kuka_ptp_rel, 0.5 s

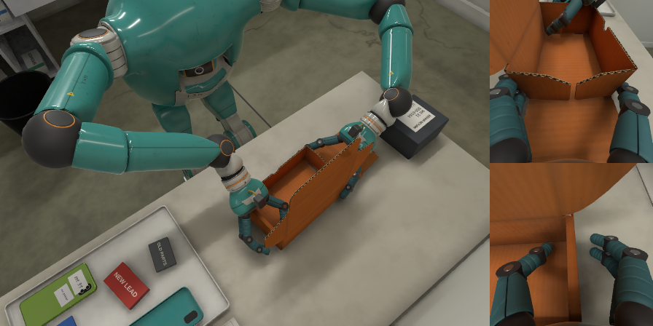R joints 140 60 -118 120 -144 58 20, 621 -106 30, 76 9 -65, 12 -99 0, 55, tips 0 -37 145, 12 35 146, -12 36 146. L joints 86 74 -58 97 -42 46 -160, 554 91 30, 5 -88 -48, -100 -5 -1, 126, tips 0 76 145, 12 -76 145, -12 -73 147. Torso joints 296. Base. Camera 820 -270 794, -45 24 -86, 55 84 -5

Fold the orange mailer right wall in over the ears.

R: PTP_REL {A1 5.67, A2 0.99, A3 -0.97, A4 -0.38, A5 16.13, A6 -3.72, A7 -9.31}
R: GRIP(56.6)
L: PTP_REL {A1 0.05, A2 0.04, A3 0.02, A4 0.03, A5 0.00, A6 0.02, A7 0.05}
L: GRIP(118.9)
L: SET_index({index_x 0.0, index_y -0.9, index_z -0.5})
